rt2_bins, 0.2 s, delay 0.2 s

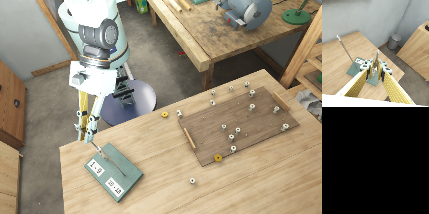R 690 -145 227, 45 -50 -74, -74 -67 0, 14. Camera 1100 46 805, -57 12 -81, 36 93 -12

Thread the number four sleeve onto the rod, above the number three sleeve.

0 128 128 109 128 128 129 255
